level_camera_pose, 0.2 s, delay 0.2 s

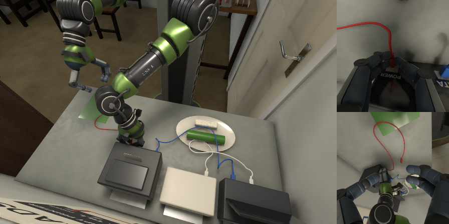R -254 427 397, 24 94 -24, 56 7 82, 49, tips 0 -34 131, 12 33 132, -12 33 132. L -148 587 242, -21 98 -6, 93 18 -32, 4, tips 0 11 145, 12 -11 147, -12 -11 147. Base. Camera 635, 0 83 55, 100 0 0
R436607349524594476556507582049t500500500i500500500m500500500 L463647310479598494593518468004t500500500i500500500m500500500 B500500500

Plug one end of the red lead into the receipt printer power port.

R436607349524594476556507582050i500500499m500501500 L463647309479598494592517466000t500484493i500512495m500515494
